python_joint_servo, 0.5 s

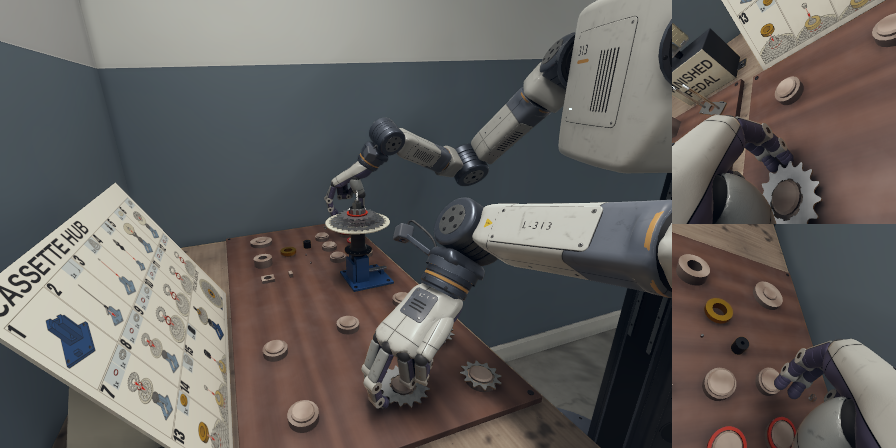R joints 31 28 -34 105 14 -88 47, 585 -195 919, 0 0 -100, 98 -19 0, 54, tips 15 12 125, 24 82 126, 6 81 126, -10 41 66, -21 39 59. L joints 47 60 -82 118 20 -86 110, 466 317 846, 2 2 -100, -73 -68 -3, 62, tips 15 -6 125, 24 -82 125, 7 -84 125, -10 -43 56, -22 -42 51. Torso joints 755. Base. Camera 488 693 1210, 13 -93 -34, -99 -13 -5
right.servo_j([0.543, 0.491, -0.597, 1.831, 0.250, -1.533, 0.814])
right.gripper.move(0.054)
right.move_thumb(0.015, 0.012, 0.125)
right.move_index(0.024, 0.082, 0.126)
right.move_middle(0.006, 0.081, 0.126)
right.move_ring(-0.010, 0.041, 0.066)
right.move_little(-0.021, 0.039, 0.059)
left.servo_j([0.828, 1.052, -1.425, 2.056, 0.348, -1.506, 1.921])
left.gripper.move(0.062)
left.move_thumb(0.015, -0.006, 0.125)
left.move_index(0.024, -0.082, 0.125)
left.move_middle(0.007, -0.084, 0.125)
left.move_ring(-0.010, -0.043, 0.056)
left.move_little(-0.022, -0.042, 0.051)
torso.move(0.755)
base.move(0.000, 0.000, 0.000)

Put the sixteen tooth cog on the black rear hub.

right.servo_j([0.467, 0.492, -0.556, 1.708, 0.123, -1.463, 0.959])
right.move_thumb(0.015, 0.013, 0.125)
right.move_middle(0.006, 0.081, 0.125)
left.servo_j([0.828, 1.052, -1.426, 2.058, 0.348, -1.508, 1.922])
left.gripper.move(0.047)
left.move_thumb(0.015, -0.014, 0.125)
left.move_index(0.024, -0.077, 0.126)
left.move_middle(0.007, -0.079, 0.124)
left.move_ring(-0.011, -0.043, 0.056)
left.move_little(-0.022, -0.042, 0.050)
